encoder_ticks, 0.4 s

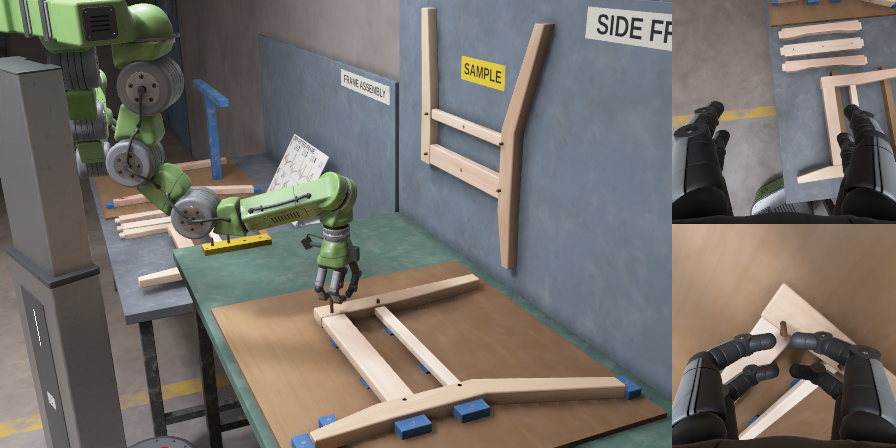R joints 45 -18 51 72 132 132 67, 344 -461 901, 0 0 -100, 94 33 0, 13, tips 18 -15 130, 18 14 131, -18 13 130, -18 -13 130. L joints 63 24 3 105 133 130 -138, 328 689 1063, 22 43 -88, 89 -46 0, 126, tips 18 74 147, 18 -74 147, -18 -74 147, -18 74 147. Torso joints 805. Base. Camera -618 -1588 1646, 61 71 -36, 75 -66 -3
2562,1838,2632,2866,3547,3550,2811,13,18,-15,130,18,14,131,-18,13,130,-18,-13,130,2768,2326,2082,3243,3561,3530,481,126,18,74,147,18,-74,147,-18,-74,147,-18,74,147,805,0,0,2048

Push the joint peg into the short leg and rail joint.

2560,1838,2630,2866,3548,3548,2814,4,18,-10,130,18,9,131,-18,10,130,-18,-9,130,2769,2326,2082,3243,3561,3530,481,126,18,74,147,18,-74,147,-18,-74,147,-18,74,147,805,0,0,2048
